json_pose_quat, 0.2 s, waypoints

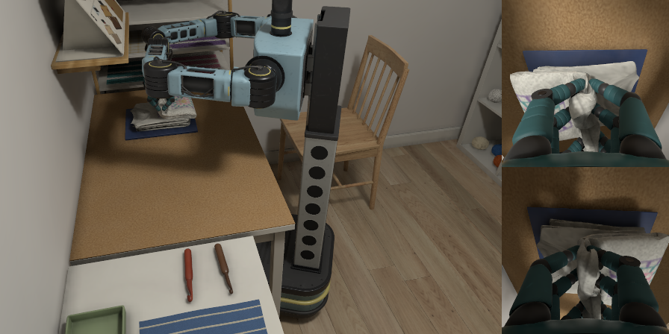R 547 -105 881, 6 5 -100, -88 -46 -8, 2, tips 18 -10 128, 19 8 127, -19 9 128, -19 -9 129. L 490 -13 880, 7 2 -100, 91 41 8, 2, tips 18 11 128, 19 -6 127, -19 -9 128, -19 9 129. Base. Camera -135 1266 1640, 17 -78 -60, -98 -22 0
{"right": {"position": [0.547, -0.105, 0.881], "rotation": [0.036, -0.855, 0.518, -0.013], "gripper": 0.002, "thumb": [0.018, -0.010, 0.128], "index": [0.019, 0.008, 0.127], "middle": [-0.019, 0.009, 0.128], "ring": [-0.019, -0.009, 0.129]}, "left": {"position": [0.490, -0.013, 0.880], "rotation": [0.025, 0.543, 0.839, 0.030], "gripper": 0.002, "thumb": [0.018, 0.011, 0.128], "index": [0.019, -0.006, 0.127], "middle": [-0.019, -0.009, 0.128], "ring": [-0.019, 0.009, 0.129]}, "base": [0.000, 0.000, 0.000]}

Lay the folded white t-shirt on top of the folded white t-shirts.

{"right": {"position": [0.552, -0.106, 0.880], "rotation": [0.036, -0.852, 0.521, -0.015], "gripper": 0.000, "thumb": [0.019, 0.008, 0.119], "index": [0.019, -0.019, 0.110], "middle": [-0.019, -0.020, 0.110], "ring": [-0.019, 0.020, 0.109]}, "left": {"position": [0.496, -0.014, 0.880], "rotation": [0.029, 0.549, 0.835, 0.031], "gripper": 0.000, "thumb": [0.018, -0.008, 0.118], "index": [0.019, 0.020, 0.110], "middle": [-0.019, 0.020, 0.109], "ring": [-0.019, -0.022, 0.108]}, "base": [-0.003, -0.004, 0.009]}
